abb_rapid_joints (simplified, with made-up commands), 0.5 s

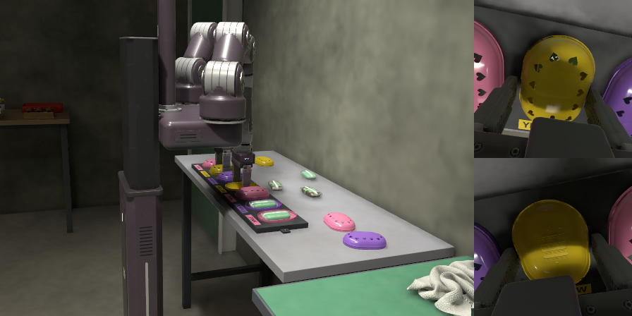R joints -60 44 44 83 1 9 59, 235 118 29, 0 0 -100, 0 -100 0, 93. L joints 40 36 49 109 0 -15 -39, 230 331 38, 0 0 -100, 0 -100 0, 86. Torso joints 804. Base. Camera -335 -1418 520, 33 92 -23, 94 -33 3
T_ROB_R: MoveAbsJ [-60.2,43.9,43.7,82.7,0.9,9.5,59.2], v10, fine, tool0;
T_ROB_R: g_MoveTo 92.8;
T_ROB_L: MoveAbsJ [39.7,36.2,49.4,109.1,-0.4,-14.7,-39.4], v10, fine, tool0;
T_ROB_L: g_MoveTo 86.5;
Set_torso [804.1];
Set_base [0.0,0.0,0.0];

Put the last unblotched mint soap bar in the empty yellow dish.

T_ROB_R: MoveAbsJ [-60.1,39.4,43.3,85.9,0.9,11.2,59.2], v50, fine, tool0;
T_ROB_L: MoveAbsJ [38.7,31.4,47.6,112.8,-0.4,-11.8,-38.4], v60, fine, tool0;
T_ROB_L: g_MoveTo 46.5;
